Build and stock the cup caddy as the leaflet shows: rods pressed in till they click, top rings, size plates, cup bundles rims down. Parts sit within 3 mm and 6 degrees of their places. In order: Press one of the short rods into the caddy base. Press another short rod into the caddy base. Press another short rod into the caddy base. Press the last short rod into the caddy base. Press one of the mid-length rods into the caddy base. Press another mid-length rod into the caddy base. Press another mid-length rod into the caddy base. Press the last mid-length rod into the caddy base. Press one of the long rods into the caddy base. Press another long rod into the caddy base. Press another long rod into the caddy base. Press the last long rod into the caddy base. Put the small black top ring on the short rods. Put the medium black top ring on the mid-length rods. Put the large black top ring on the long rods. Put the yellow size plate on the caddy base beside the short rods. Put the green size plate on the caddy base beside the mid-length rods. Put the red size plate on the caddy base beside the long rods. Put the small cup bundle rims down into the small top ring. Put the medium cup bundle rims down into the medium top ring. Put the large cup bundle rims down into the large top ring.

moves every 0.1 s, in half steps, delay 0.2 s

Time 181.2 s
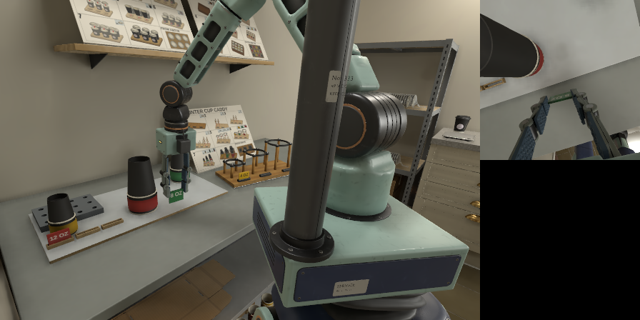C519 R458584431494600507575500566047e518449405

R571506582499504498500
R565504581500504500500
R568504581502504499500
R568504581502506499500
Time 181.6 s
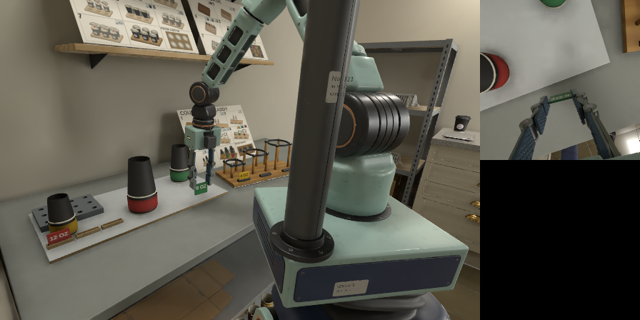C519 R473585448494600507577500564047e529451413

R568504581
R569504580500504500500
R571504579500504500500
R574504576501504502500
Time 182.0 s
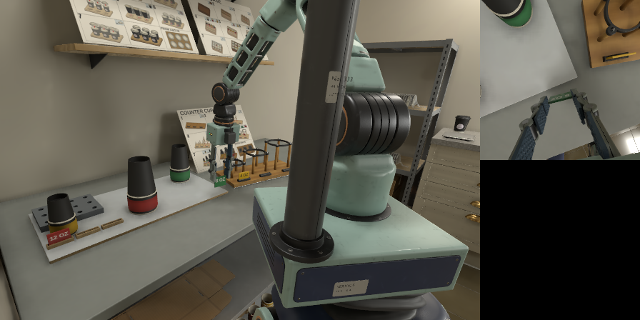C519 R488586466495600507579500561047e538454420

R574504574503504500500
R576504572502506499500
R579504573
R577504571500504500500
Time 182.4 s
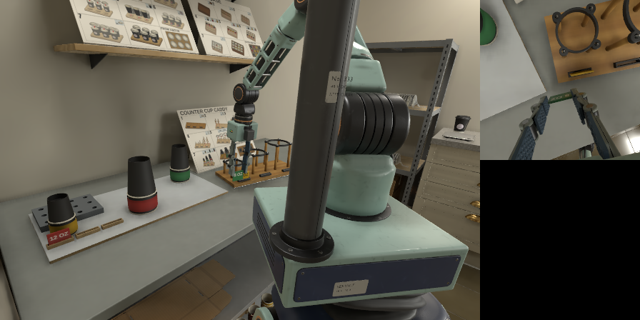C519 R504587483495600507581500559047e547459426

R576504572
R570504572503504500500
R562504568503504500500
R548502554502504499500
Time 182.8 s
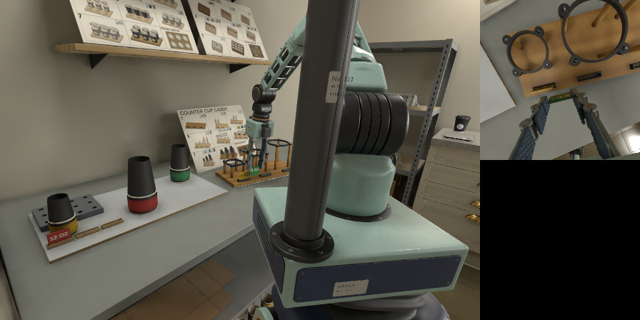C519 R521588499495600507582500557047e556466432

R531502534
R514502517
hold
hold
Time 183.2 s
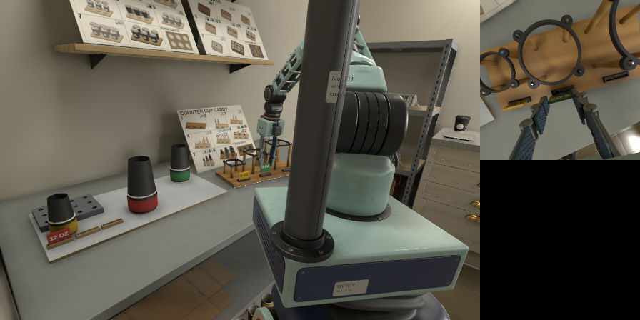C519 R530588509495600507584500555047e559471435

hold
R498508501e508506504
R497516503501500502500e508510506
R498518501
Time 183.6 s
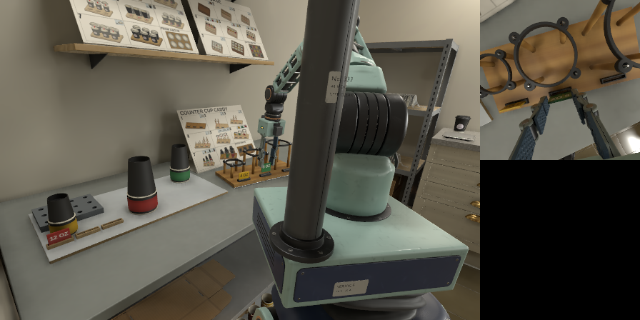C519 R530589509496600508584499555047e559471435

R500518500
R500516500
R500516500
hold
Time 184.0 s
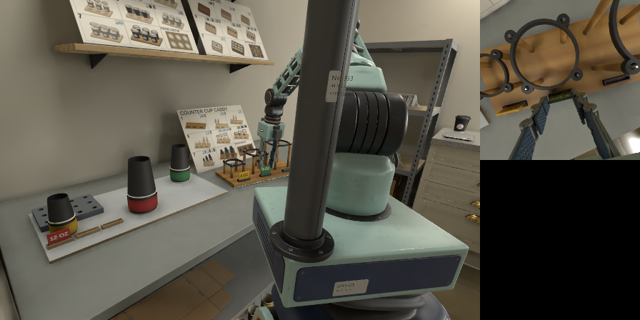C519 R530592510495600509584499555047e559473436

hold
R500502500500500500500
hold
R500502500500500500516
hold
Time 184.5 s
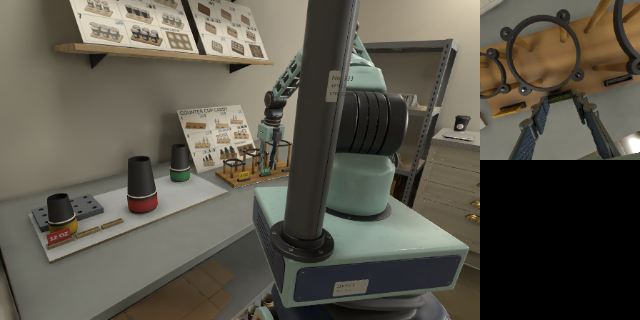C519 R530594510495600509584499555047e559473437

hold
hold
R499490498
R496472493
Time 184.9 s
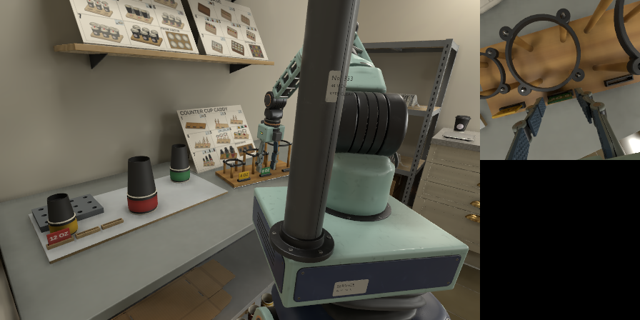C519 R530594510495600509584499555063e559474437

R482456478501498502500
R460452458503498503500
R440460441504498502500
R429474434503496500500
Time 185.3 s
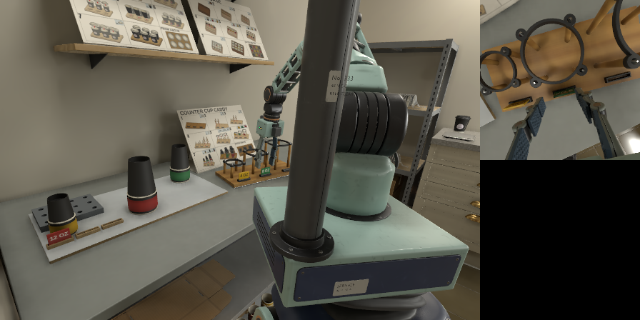C519 R526586505494599510583500555063e558466432

R421484430501496502500
R420490429501498504500
R421494430503498503500
R421496430503496503500
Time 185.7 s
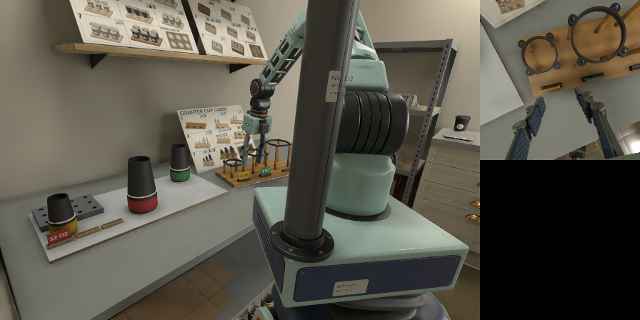C519 R509582490492599512582500557063e550456424

R421498430503496503500
R421496430503496503500
R421496430503496503500
R421494430503496503500
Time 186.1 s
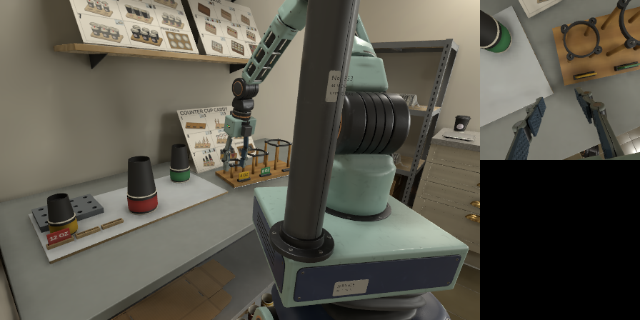C519 R492581474490598515581500559063e541451417

R423494429503498503500
R421492427503498503500e463486468
R423490429503496503500e464490470
R424490431503496503500e459490464
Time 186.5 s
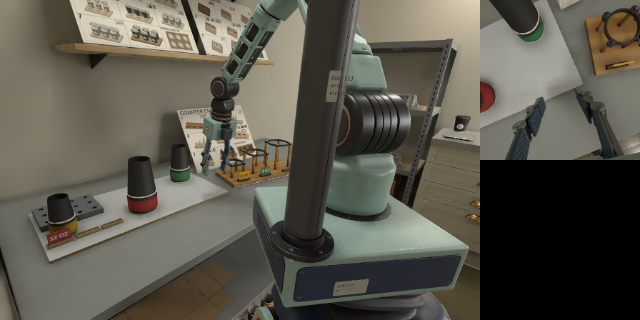C519 R475580458487598517579500561063e531447409

R423492429504496505500
R420492429504496505500
R421494430503496503500
R421496430503496503500
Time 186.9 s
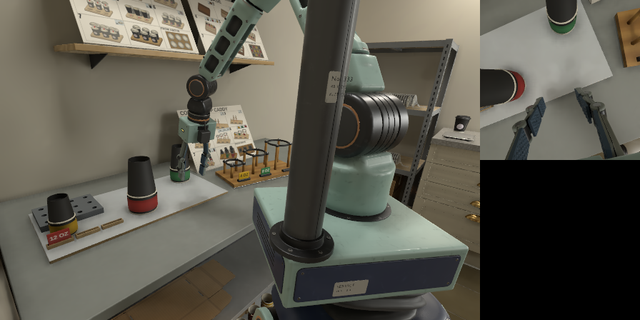C519 R458578442484597520578500563063e521445400

R420498429504496505500
R421500430504496505500
R421504430504496505500
R421508433505496503500
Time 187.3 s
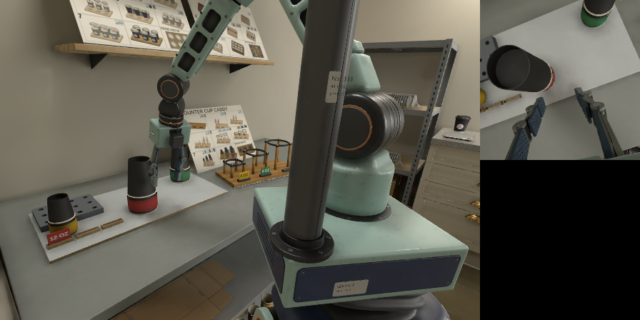C519 R441577427481596521576501565063e511446392

R420512432505496503500
R418514430504496505500
R419516434504496505500
R419518434504494505500
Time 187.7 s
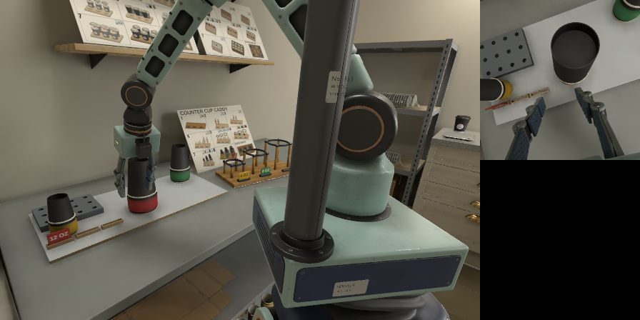C519 R423579412478595524574500567063e499450383

R418520433505494506500
R418520433505496506500
R423522436507496505500
R426522439504496505500e455544467
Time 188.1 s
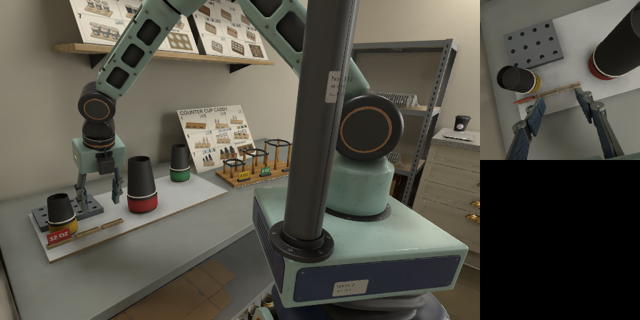C519 R406584397474593526572500570063e487458374

R438518450504496505500e464538475
R455514465
R474508478503498503500
hold
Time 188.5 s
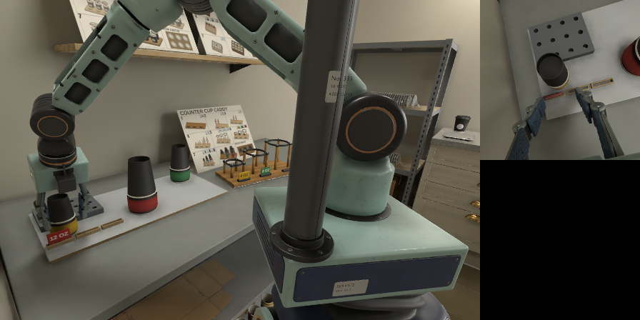C519 R392588386472592528570500571063e479467368

R499500498
hold
hold
R498514501498500501500
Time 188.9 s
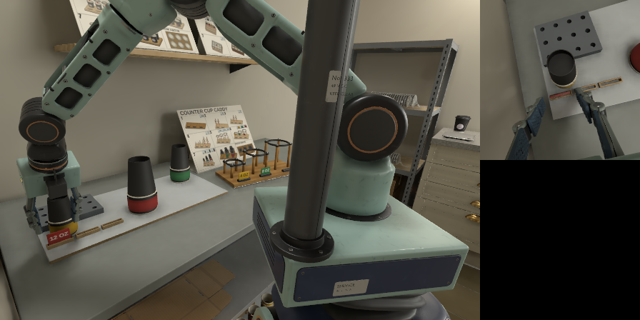C519 R391588384471591529570500572063e478467367

R497526503
R495530504
R494526502501498502500
R497526503
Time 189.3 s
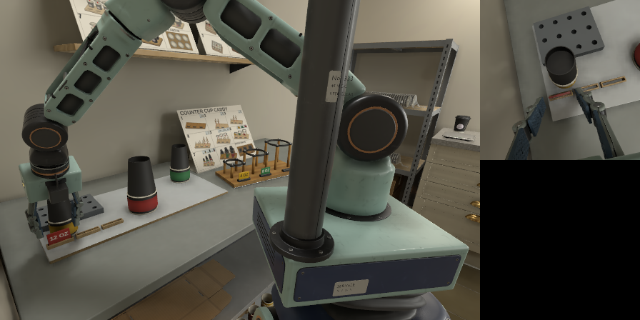C519 R390592385470591528570501572063e477470367

R497520503
R497512503
hold
hold
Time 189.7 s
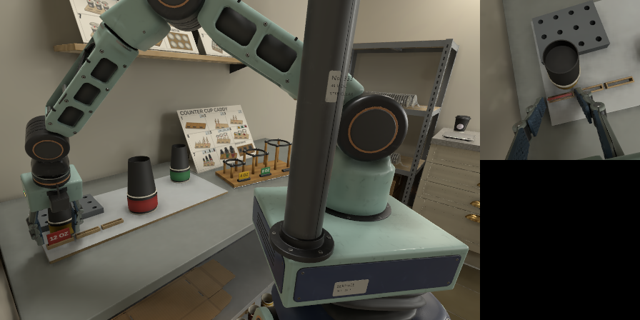C519 R390597385470591528569501572063e475473366

R500498500500500500472
hold
hold
hold
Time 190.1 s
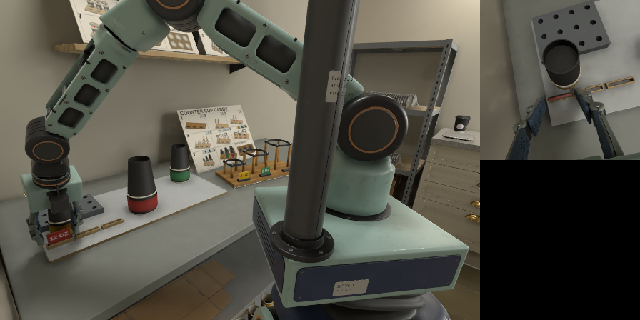C519 R390597385470591528569501572053e475473366

hold
hold
hold
hold
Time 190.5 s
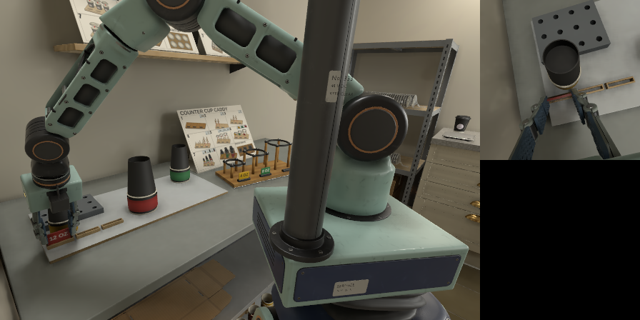C519 R390597385470591528569501572047e475473366

R500480500
R503456503
R516430510500502500500
R531420518500504500500
R550420532500504500500
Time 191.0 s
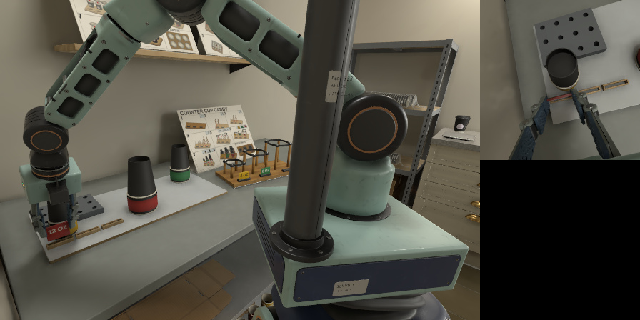C519 R391588386469591529570501572047e479467367

R564430546499504498500
R574442555499504498500
R577452558500504497500
R578458563500504497500
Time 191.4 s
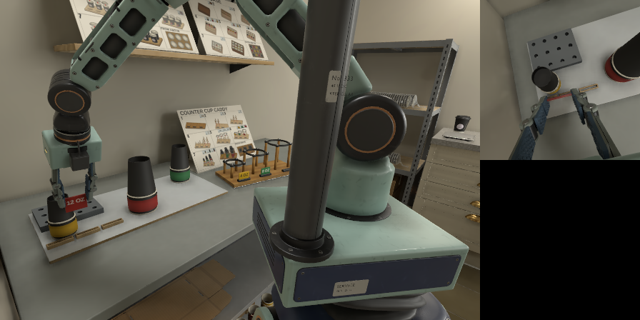C519 R404572396470591529571501570047e492453372

R578464565500504497500
R580468568499504498500
R578472568499504498500
R576474572502506499500
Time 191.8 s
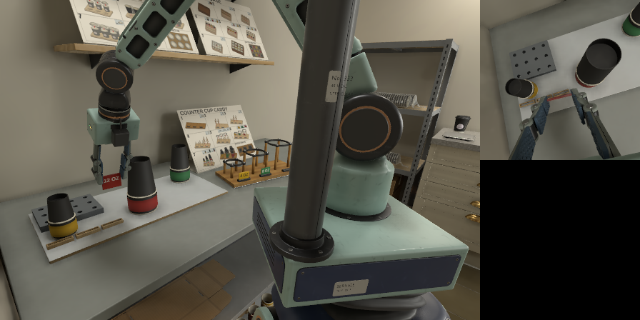C519 R421564410471591530573501568047e506443376

R574478576
R572482580499504498500
R569484583499504498500
R563488585
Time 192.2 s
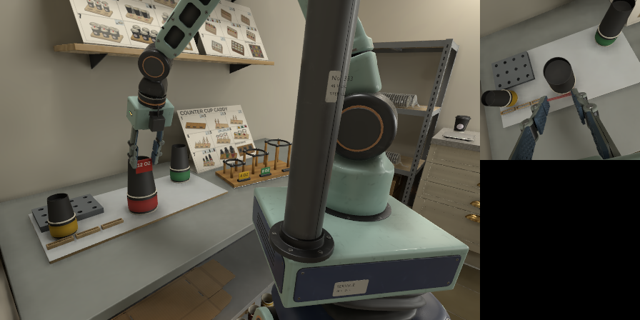C519 R437559427472591531575501566047e518438380

R562490587502504499500
R561494589
R560496591500504500500
R558502592500504500500
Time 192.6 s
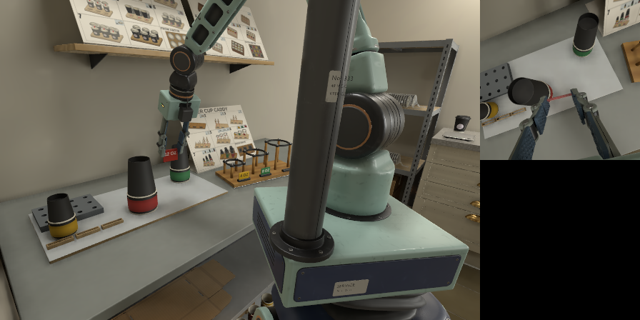C519 R451557446474591532577500564047e526437387

R558504592
R560508591500504500500
R561508589
R564512587503504500500
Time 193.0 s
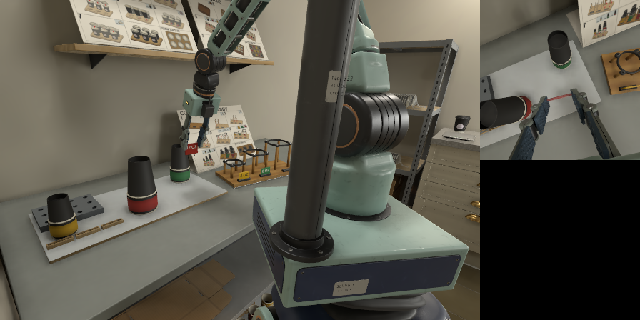C519 R464558466474591532578500562047e532439396

R569514583
R574516576500502500500
R577518571500504500500
R585522565
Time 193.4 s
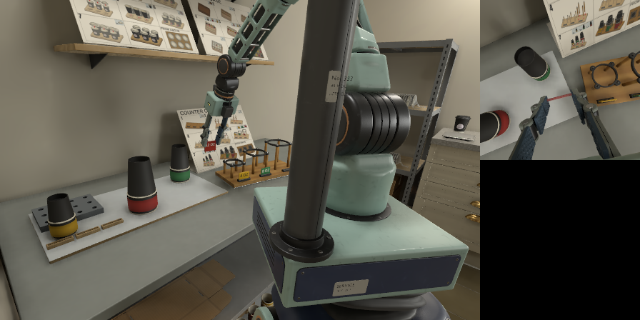C519 R478561484475591533580500561047e539443407

R589522556e556520536
R593524550500502500500
R597524544500504500500
R597526539
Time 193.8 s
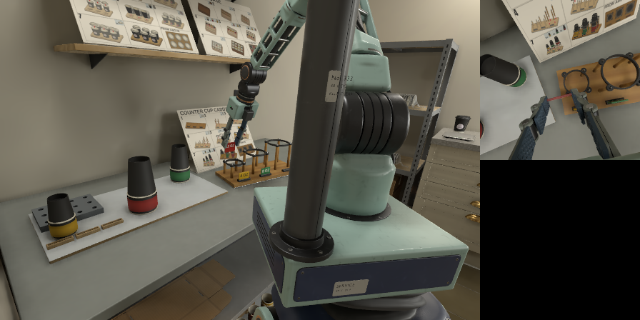C519 R498566497476591533581500559047e550448415

R598526536
R598528536500502500500
R599530535500504500500
R596534534
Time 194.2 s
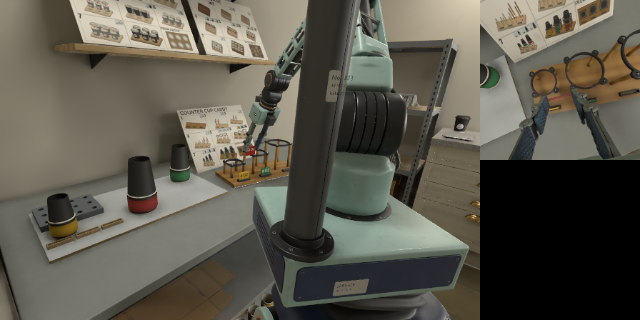C519 R519571506476591533582500558047e563453420

R595536536502502499500
R593538540502504499500
R591540544
R584540547
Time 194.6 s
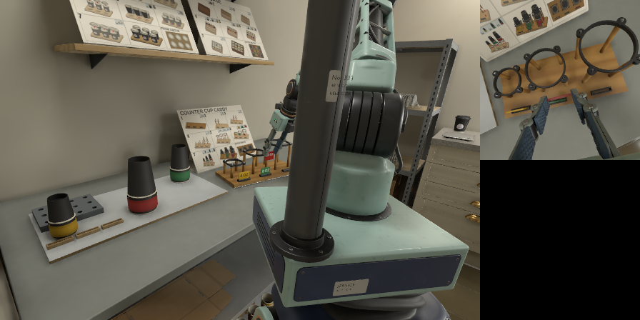C519 R540579514477591534583500556047e576461424

R575540547
R555530538503502500500
R533520527
R514508514502502499500
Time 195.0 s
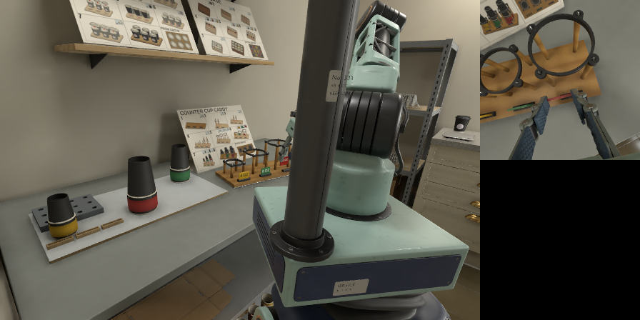C519 R556588524477591534583500555047e585473429

R504504505
hold
hold
R502508499
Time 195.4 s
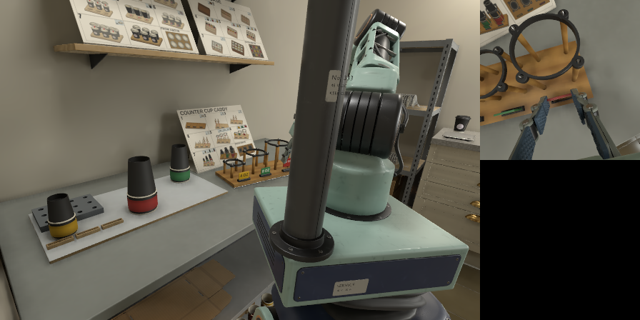C519 R558589526478591535584499555047e585475430

R504516499497498500500
R504520499
R502518499500500500500
R499518498
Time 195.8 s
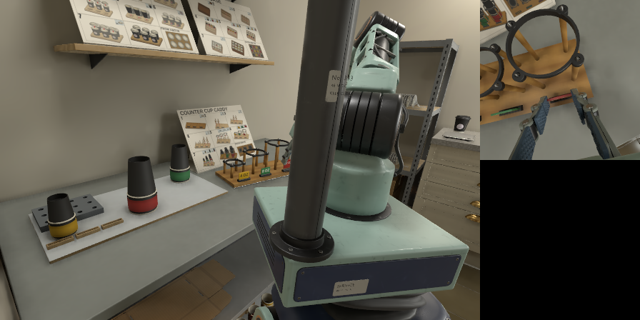C519 R559591526478592534583500555047e586477431

R500516500
hold
hold
hold
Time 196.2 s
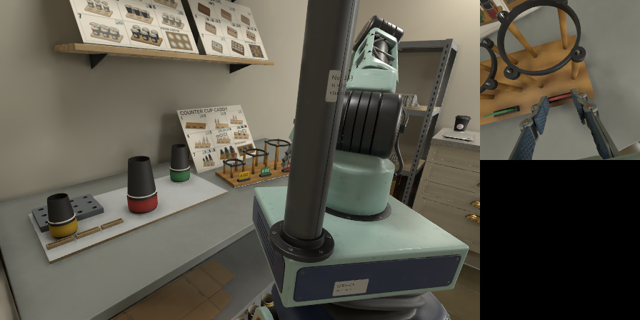C519 R559594526478591534583499555047e586478432

hold
R500502500500500500516
hold
hold
hold
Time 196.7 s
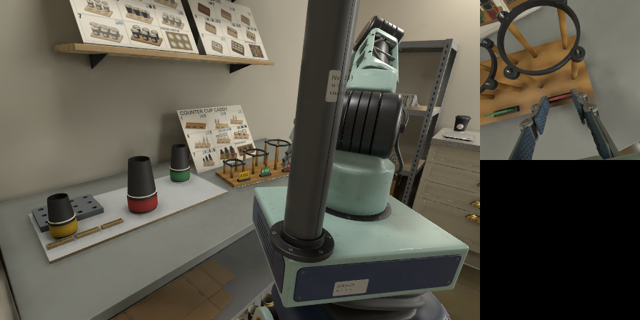C519 R559595525478591535583500555053e586478432

R500500500
hold
R499490498
R495470494499500498500
R482452484499498498500
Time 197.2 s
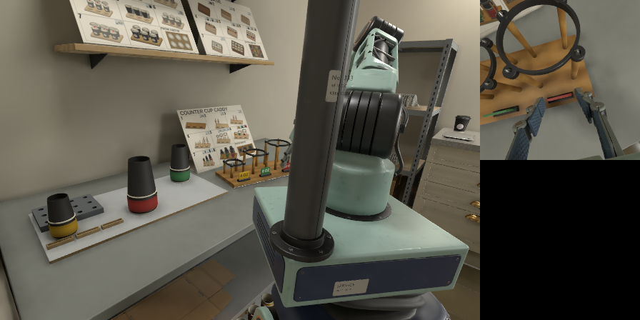C519 R559594525478591534583499555063e586478432

R461440472497496500500
R440442459
R424452449497498497500
R417468444497496497510
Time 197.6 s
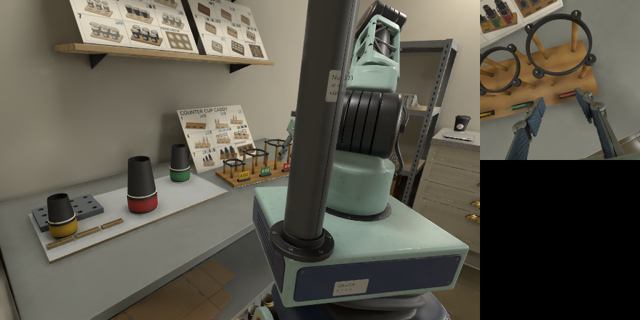C519 R551582519478592533583500556063e582467427

R414476444496496498500
R416482443496498498500
R416486443496496498500
R412488441
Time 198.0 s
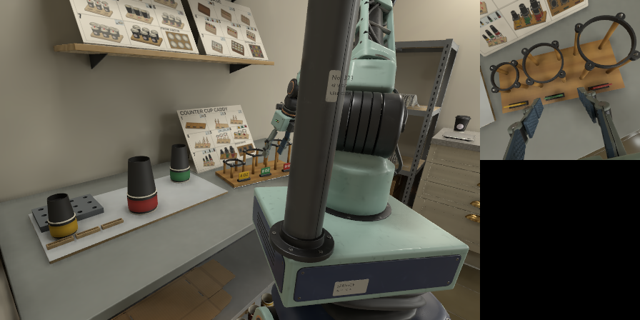C519 R533576507479593531581499558073e569456421

R413488442496496498500
R413488442
R412488441496496498500e450478477
R415488441e451480476
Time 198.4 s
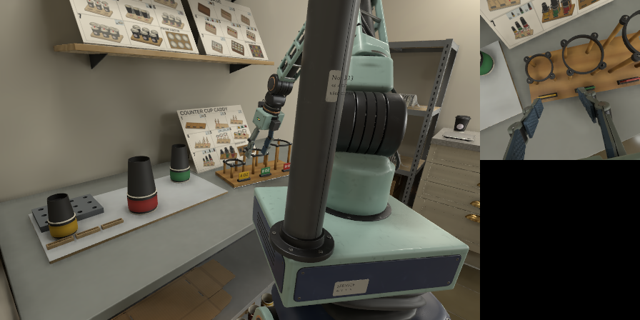C519 R513574494479594529580499560073e557449416

R413486439499496498500e449480473
R415482441497496497500
R417480441
R417478441497498500500
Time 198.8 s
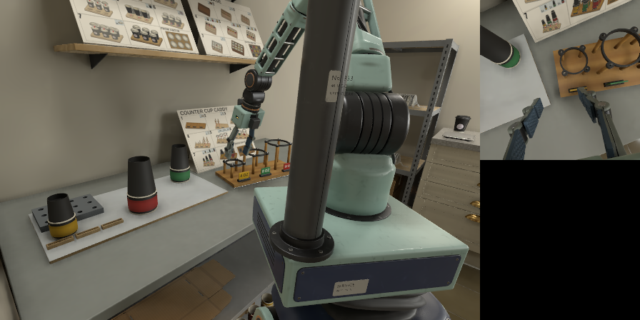C519 R494570481480594527578499562073e546445410

R418478438496496498500
R418478438496496498500
R416476440497496500500
R418476438499496498500
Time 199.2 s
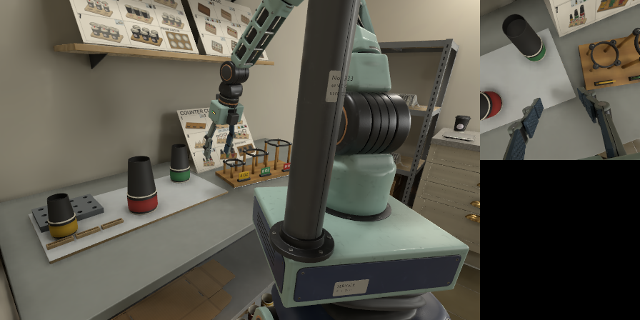C519 R476566467481595525577499564073e536442403

R419476437497496497500
R419476437
R419478437497496500500
R419480437497496500500
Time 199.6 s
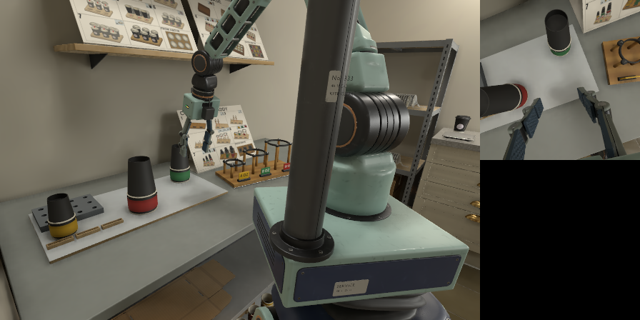C519 R459560453482596523576499565073e528440396

R418484433496496498500
R418486433
R418490433499498498500
R420492432499496498500
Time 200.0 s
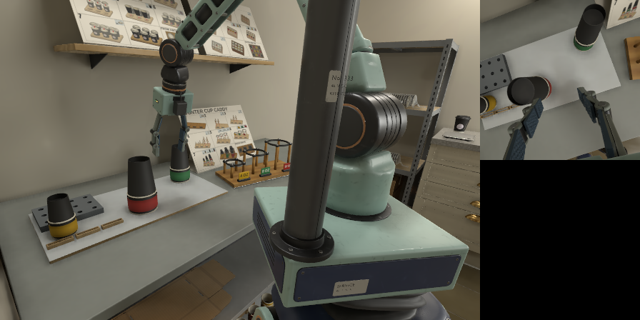C519 R441556439482596520574499567073e520442393

R420498432497496500500
R421502433497496500500
R418506433497496500500
R418512433497496500500
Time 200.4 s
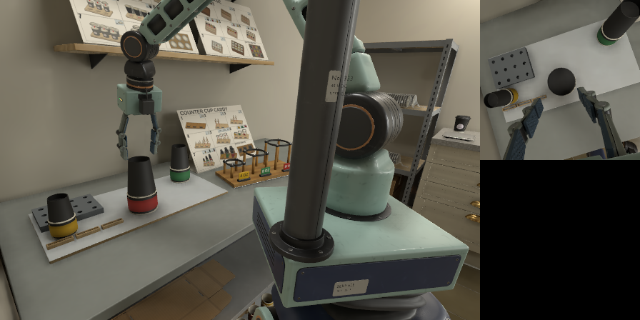C519 R424556424483597519572499569073e510446390

R419516434
R419522434497498500500
R422528435499496498500e437552493
R423534439499496498500e437556490
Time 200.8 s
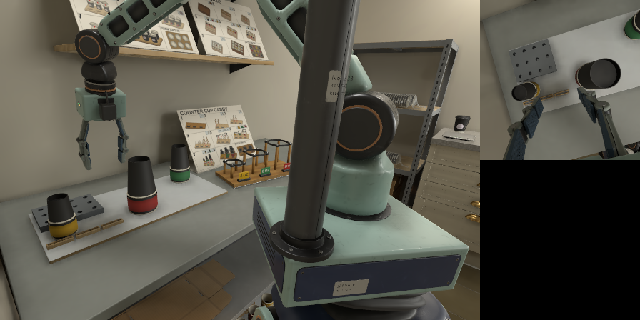C519 R406559409484597516571500570073e496454387

R428538445497496500500
R442534455
R459528466
R477516482
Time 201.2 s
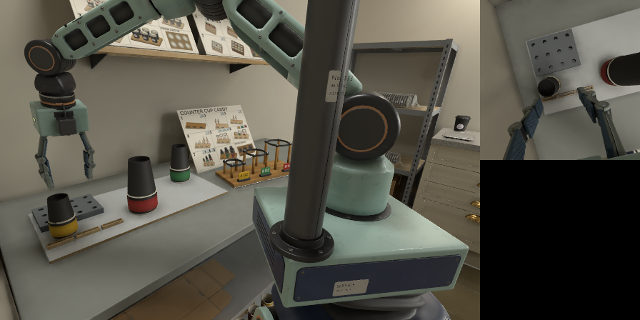C519 R391567397486598515569499572073e483466384

hold
hold
hold
R500500500
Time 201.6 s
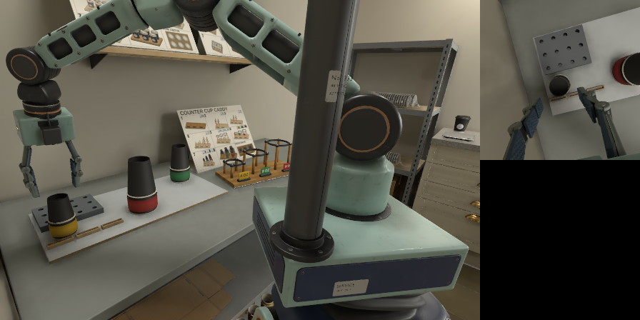C519 R388569394485598515569500572073e481469383

R499502498
R495514504
R494528508
R491536510
R491536510
